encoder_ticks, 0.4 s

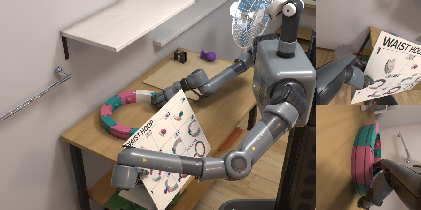R joints -15 59 -25 125 -11 -42 8, 504 -323 38, 50 -53 -68, 74 67 2, 79, tips 16 -1 123, 28 94 125, 6 95 125, -17 94 121. L joints 45 48 -15 60 97 -104 13, 580 301 148, -67 -55 -50, -74 44 51, 0, tips 17 -39 124, 24 -52 126, 6 -53 124, -13 -54 121. Torso joints 613. Camera 511 1409 1205, 1 -82 -57, -100 0 -2
1881,2717,1769,3468,1923,1565,2143,79,16,-1,123,28,94,125,6,95,125,-17,94,121,2562,2592,1879,2736,3151,867,2198,0,17,-39,124,24,-52,126,6,-53,124,-13,-54,121,613

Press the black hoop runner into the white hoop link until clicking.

1881,2760,1799,3518,1977,1530,2138,79,16,-1,123,28,94,125,6,94,125,-16,94,121,2562,2592,1879,2736,3150,866,2200,0,24,-71,108,22,-32,116,6,-45,120,-14,-51,120,613
